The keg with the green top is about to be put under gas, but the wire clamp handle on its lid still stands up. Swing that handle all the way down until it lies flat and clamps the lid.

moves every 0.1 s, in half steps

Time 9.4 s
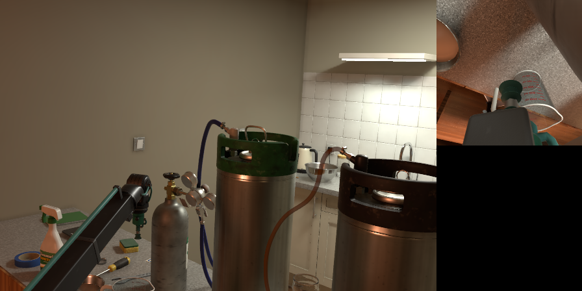C509 R435642631500600500600500502040e428603609

hold
R500496500
R500484500e500484500
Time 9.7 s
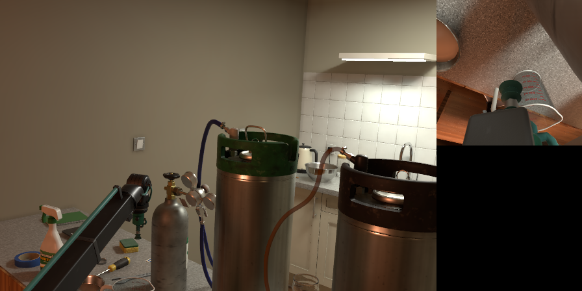C509 R435642631500600500600500502040e428603609

R500470500e500470500
R500454500e498456502
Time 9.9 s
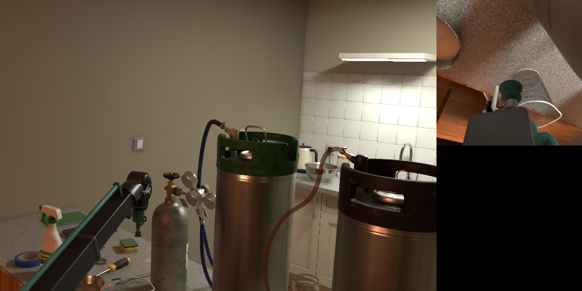C509 R435639631500600500600500502040e428600609

R500446500e498446500
R500448500e500448500
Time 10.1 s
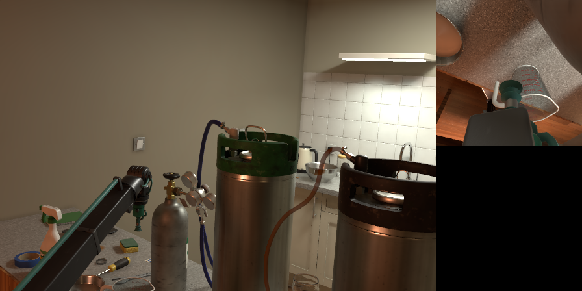C509 R435634631500600500600500502040e428594609

R500454500e500454500
R500458500e500458500
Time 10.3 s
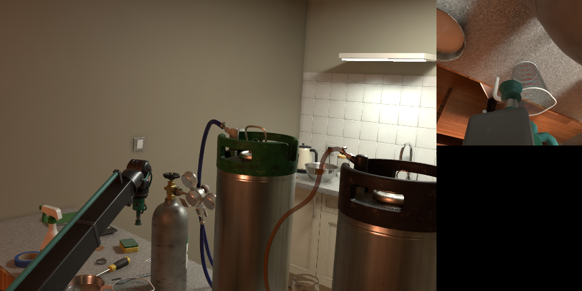C509 R435629631500600500600500502040e428589609

R500458500e500458500
R500460500e500460500
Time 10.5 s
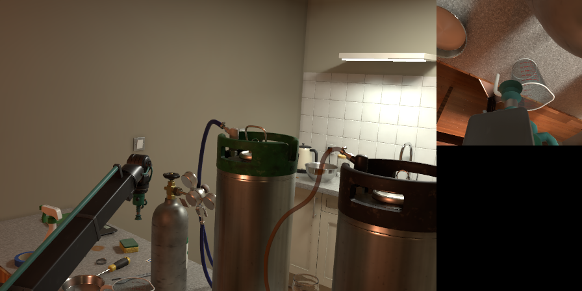C509 R435624631500600500600500502040e428585609

R500462500e500462500
R500466500e500466500
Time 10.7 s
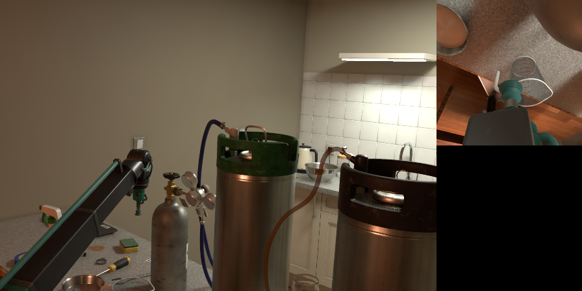C509 R435620631500600500600500502040e428581609

R500466500e500466500
R500466500e500466500
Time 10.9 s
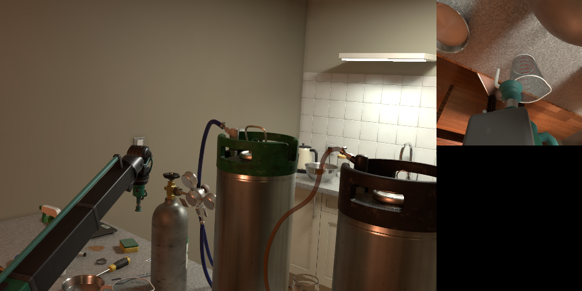C509 R435617631500600500600500502040e428577609

R500468500e500468500
R500480500e500478500
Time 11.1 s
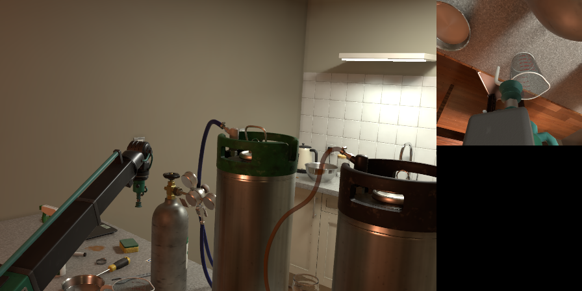C509 R435613631500600500600500502040e428574609

hold
hold
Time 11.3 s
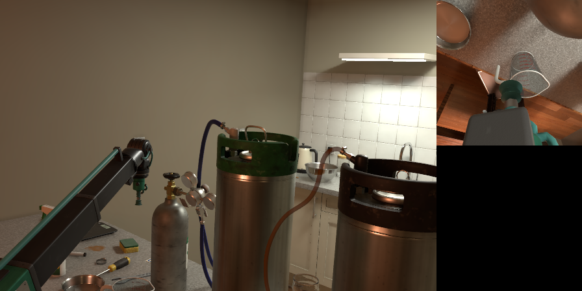C509 R435612631500600500600500502040e428573609

hold
hold
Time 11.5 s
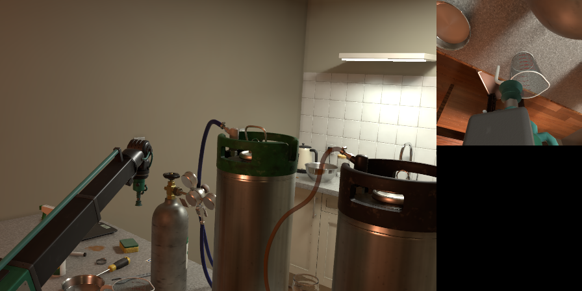C509 R435613631500600500600500502040e428573609

hold
R496484487506504499500
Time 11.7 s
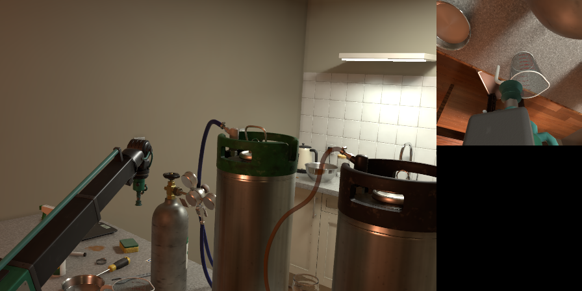C509 R435613631500600500600500502040e428573609

R492464473510510498500
R488442456515516496500
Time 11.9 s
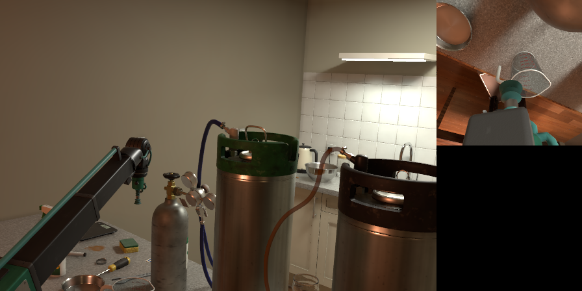C509 R434609629501600504600499499040e427570605

R490428446515520496500
R493420436517522496500
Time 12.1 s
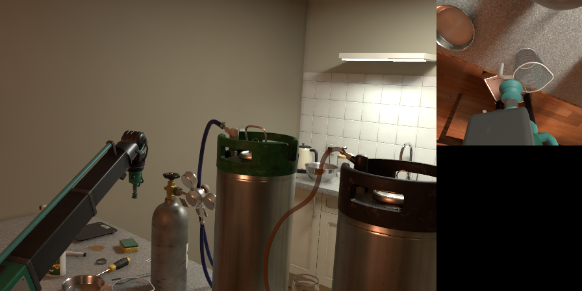C509 R433602623503600509600498491040e425564597

R498414433517522496500
R505410428519522497500
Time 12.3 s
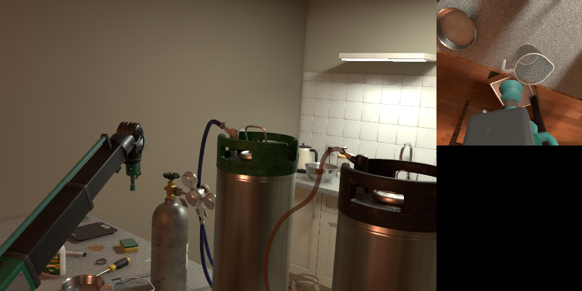C509 R433593616505599515599498483040e423557588

R511412429519522497500
R517414428519522495500
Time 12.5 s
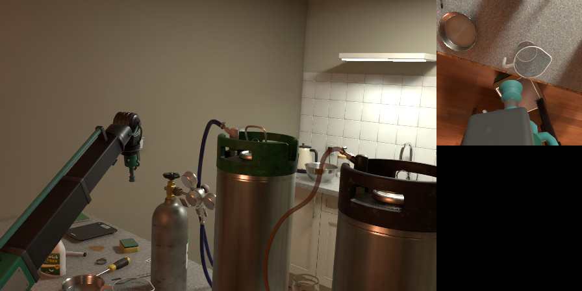C509 R434584609508597521597498475040e423549578

R525416429517522494500
R533418430517522496500
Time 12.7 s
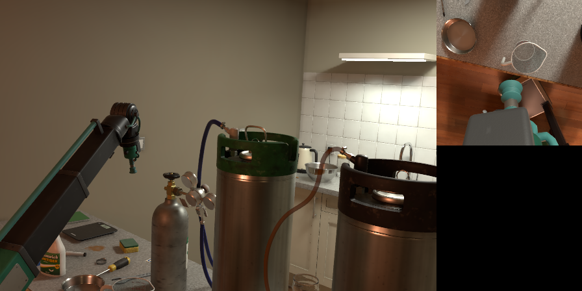C509 R436575601511596527595498468040e423543569

R540418431517520496500
R547422430517520496500
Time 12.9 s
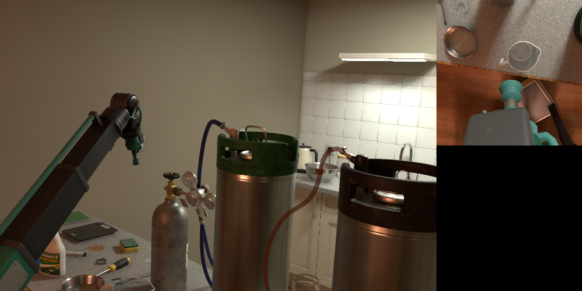C509 R440567594514594531592499461040e425536560

R555424431515520496500
R560430434515518496500
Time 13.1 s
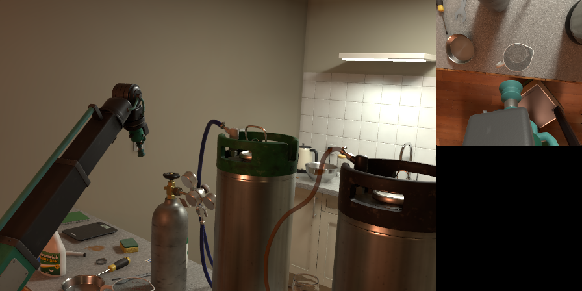C509 R446559587518592536589500454040e429530552

R564434439515518496500
R572436438515518496500
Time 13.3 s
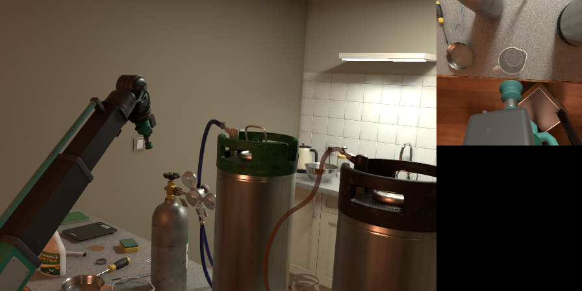C509 R452552580522589539586502449040e433525545

R576438440515518496500
R579444443513516496500
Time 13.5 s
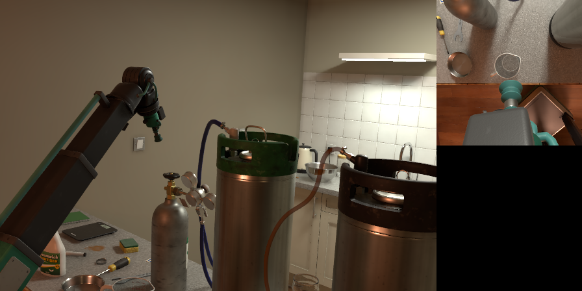C509 R460546574525587542582504443040e438520538

R581446445513514496500
R587452448511514496500
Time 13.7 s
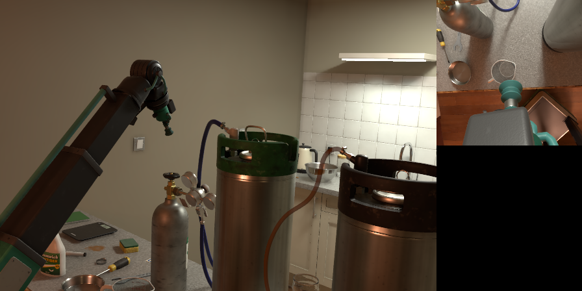C509 R468540568529585545579505440040e444516532

R592454449511514496500
R594456451510514498500
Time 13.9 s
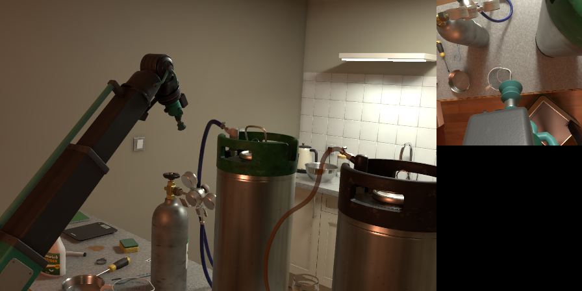C509 R478535563532582547576507436040e451513527

R596460452510512498500
R598468456508512497500
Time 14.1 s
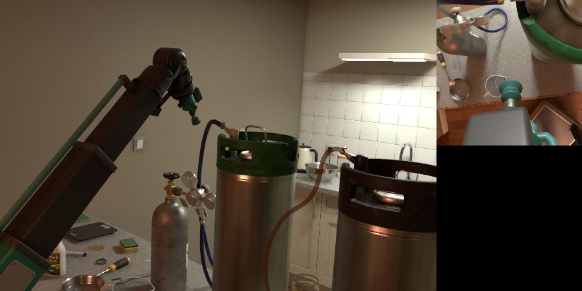C509 R488531558535580548573509433040e459510521

R599476458508510497500
R594484463507508497500
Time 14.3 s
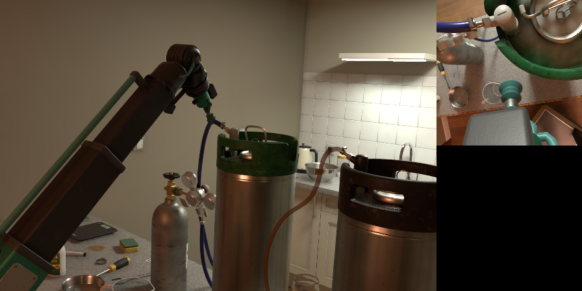C509 R498528554537579549571510430040e467508517

R590490469506506499500
R572494476504506499500
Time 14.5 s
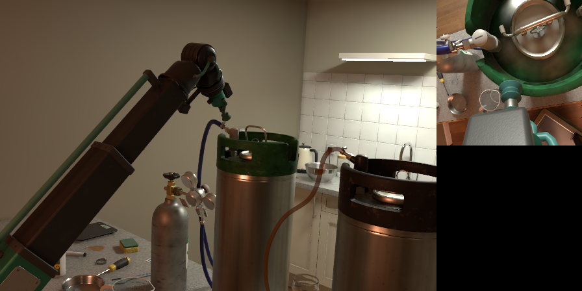C509 R508527550539577550570512429040e475507514

R557496482
R541496486
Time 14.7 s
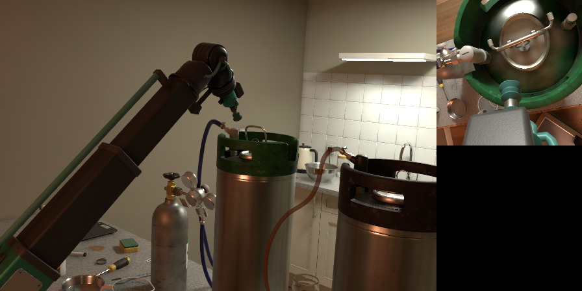C509 R514527548540577551569512428040e481507512

R530498490
hold
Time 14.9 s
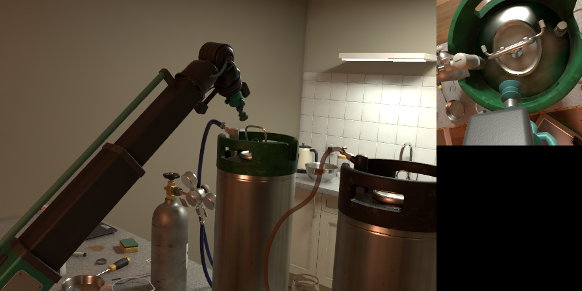C509 R517526547540577550568512428040e484506511

R504500501
hold
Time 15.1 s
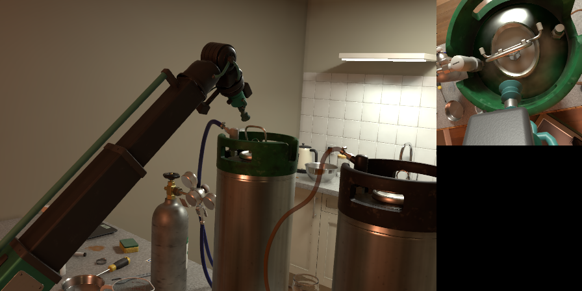C509 R518526547540577550568512428040e484506511

R500500500
R502502500
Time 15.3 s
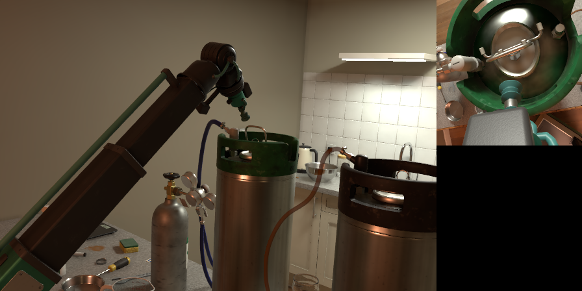C509 R518526547540577550568512428040e484506511

R507506509
R516510516
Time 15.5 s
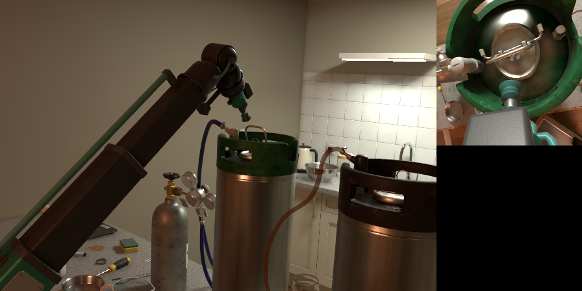C509 R519527548540577550568512428040e485507512

R521516523
R523520524
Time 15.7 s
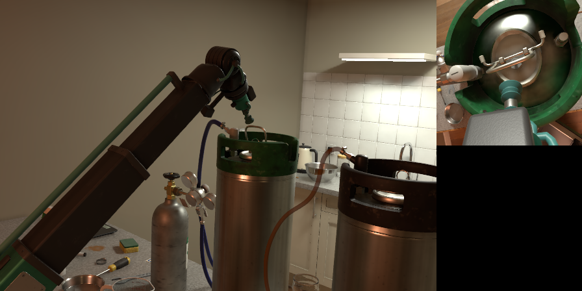C509 R521529550540577550568512428040e487508514

R521524523
R521522523
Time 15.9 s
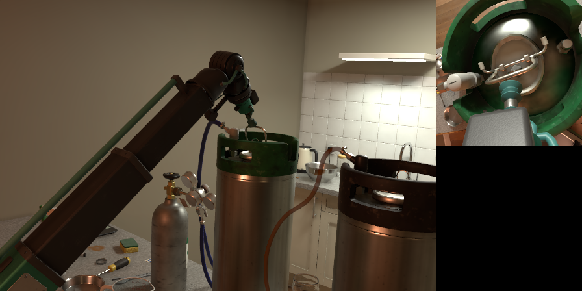C509 R523531553540577550568512428040e489510516

R523512526500502502500
R526502530497502504500
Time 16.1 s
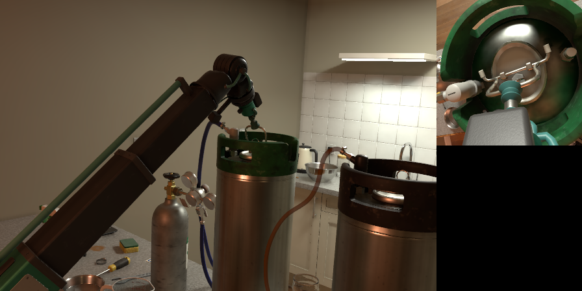C509 R526532555540577550568512428040e491512519

R527500534493500505500
R529504537489500508500
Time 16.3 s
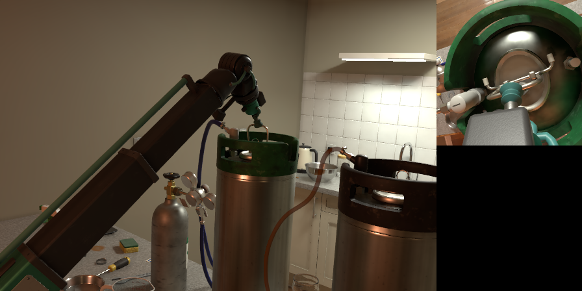C509 R528532559538579548568511427040e494510523

R531510539484500512500
R529516537482500515500
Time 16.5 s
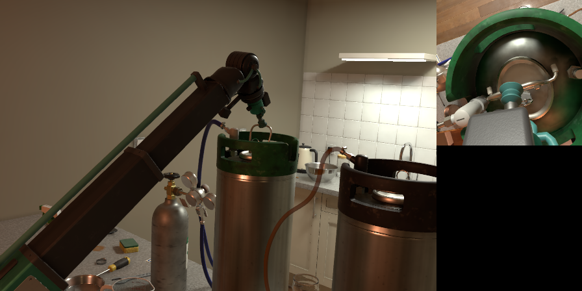C509 R531533563534584543567510427040e499509528

R527522534482500515500
R526526530482500515500
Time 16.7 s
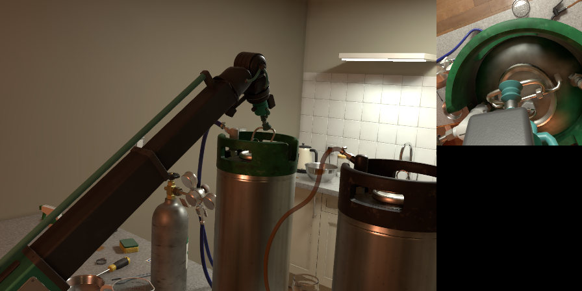C509 R534536566529588537566509426040e504508534

R520530527484500514500
R517532523486500512500
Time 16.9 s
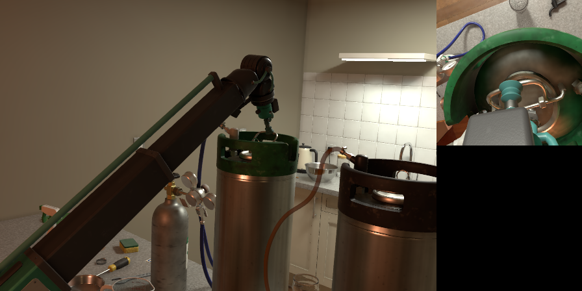C509 R536539569525591532566508425040e508509539

R512532516489500508500
R510530512493500505500
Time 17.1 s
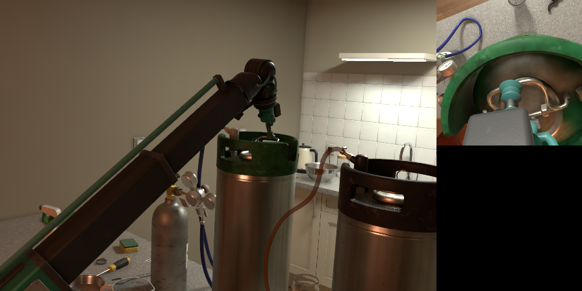C509 R537542570522593528566507425040e511511543

R507526509495500503500
R505520507495500503500
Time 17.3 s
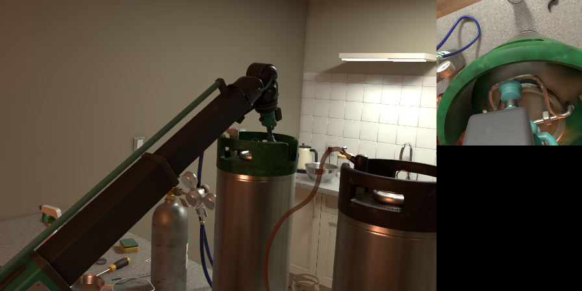C509 R538545571521594527566507425040e512513544

R503518505
R502514502498500502500
